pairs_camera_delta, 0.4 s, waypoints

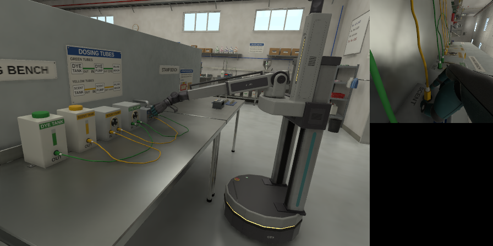R -248 -52 1541, -78 52 35, -25 25 -94, 13, tips 19 26 121, 15 73 123, 6 35 85, -9 31 77, -18 32 68. Base. Camera 443, 6 -96 -27

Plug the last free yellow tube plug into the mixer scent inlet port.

position x=+13 y=-16 z=-9 rotation rx=+0.1 ry=-0.1 rz=+0.2 grip=+7 thumb thumb_x=-9 thumb_y=-7 thumb_z=+2 index index_x=+0 index_y=-2 index_z=+0 middle middle_x=+0 middle_y=+1 middle_z=+1 ring ring_x=+0 ring_y=+0 ring_z=+1 little little_x=+0 little_y=+1 little_z=+2 | base forward=+0 left=+0 turn_left=+0.0
